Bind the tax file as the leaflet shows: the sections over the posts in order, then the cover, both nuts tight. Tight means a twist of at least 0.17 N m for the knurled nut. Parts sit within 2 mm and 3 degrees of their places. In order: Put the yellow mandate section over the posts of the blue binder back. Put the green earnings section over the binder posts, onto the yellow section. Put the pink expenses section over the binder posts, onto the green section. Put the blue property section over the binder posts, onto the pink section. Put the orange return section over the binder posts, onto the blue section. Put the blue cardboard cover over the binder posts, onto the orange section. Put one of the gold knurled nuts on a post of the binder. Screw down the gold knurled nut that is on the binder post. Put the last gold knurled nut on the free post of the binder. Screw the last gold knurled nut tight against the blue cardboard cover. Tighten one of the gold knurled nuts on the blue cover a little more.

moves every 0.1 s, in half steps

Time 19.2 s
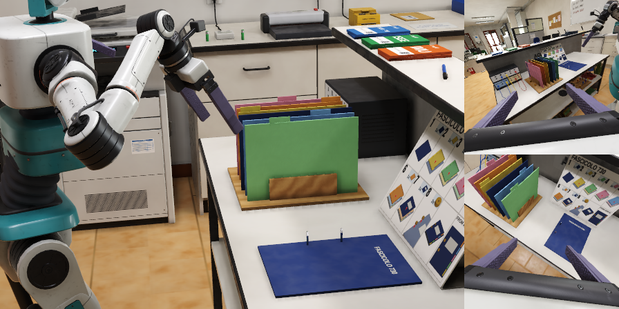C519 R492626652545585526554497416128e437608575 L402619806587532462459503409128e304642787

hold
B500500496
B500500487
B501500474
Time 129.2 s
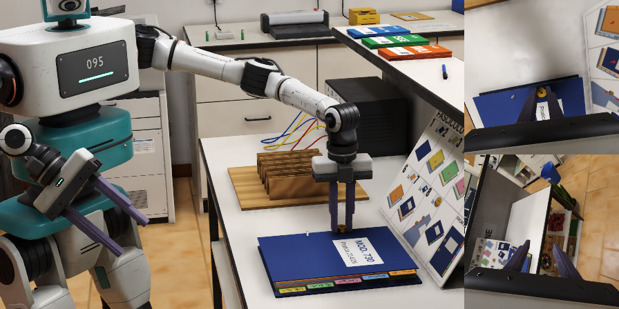C519 R454650560574565481433573488061e329602566 L558692653500600500600500507022e515616714

L500502500500526500500
L500502500500552500500
L500502500500576500500
L500502500500594500500
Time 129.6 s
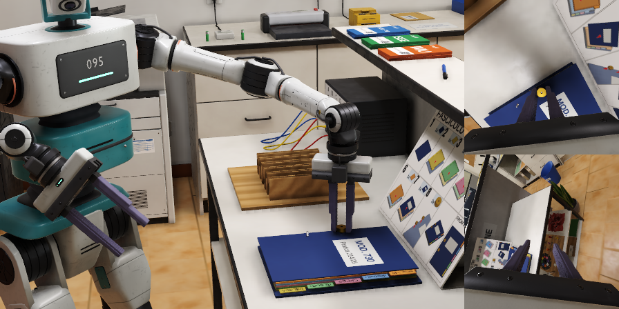C519 R454650560574565481433573488061e329602566 L558692653500600500593500462022e516615714

L502502499500602500500
L502502499500602500500
L501502497500602500500
L501502497500602500500
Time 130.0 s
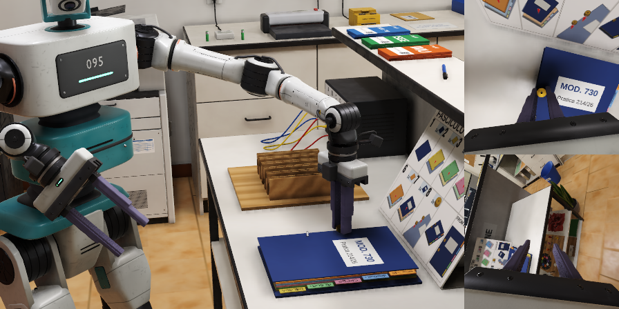C519 R453650560574565481433573488061e329602566 L558692653500600500539500408022e516615713

L501502497500602500500
L501502497500602500500
L501502497500604500500
L501502497500604500500
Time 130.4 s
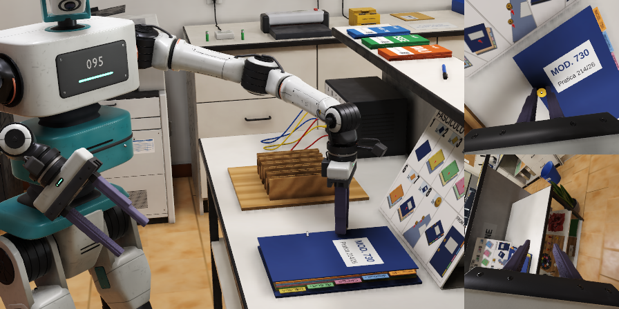C519 R453650560574565481433573488061e329602566 L558692653500600500462500408022e516614713

L499502498500602500500
L499502498500602500500
L499502498500602500500
L499502498500602500500
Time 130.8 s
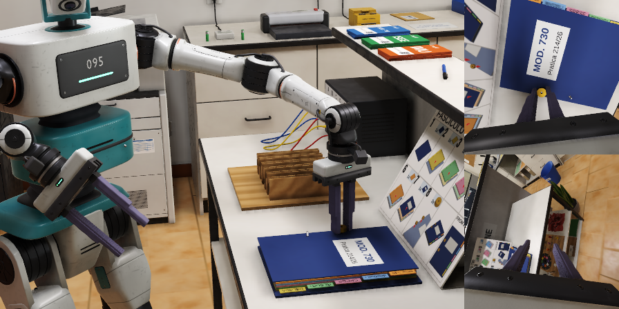C519 R453650560574565481433573488061e329602566 L558692653500600500408500461022e516613713

L499502498500602500500
L499502498500604500500
L499502498500604500500
L499500498500602500500
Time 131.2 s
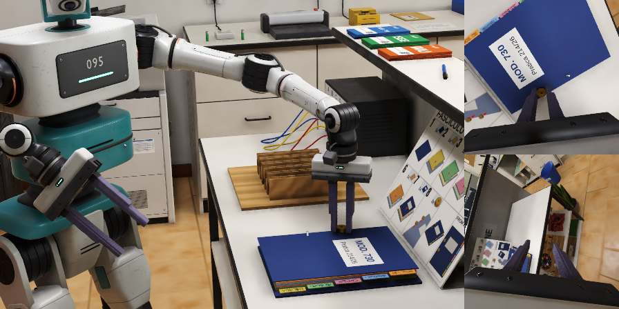C519 R453650560574565481433573488061e329602566 L558692653500600500408500538022e516612713

L499502498500602500500
L499502498500602500500
L499502498500602500500
L499500498500602500500
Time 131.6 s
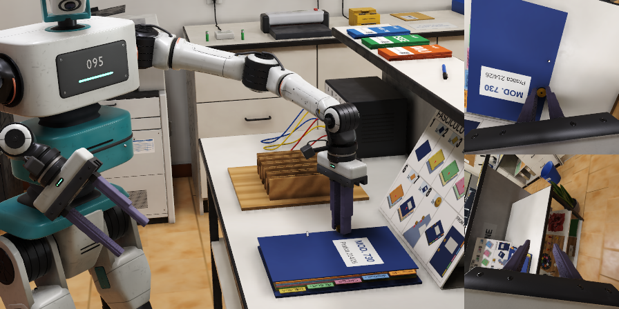C519 R454650560574565481433573488061e329602566 L558693653500600500461500592022e516612714

L499502498500604500500
L499502498500604500500
L500502500501602502500
L500500500500598500500
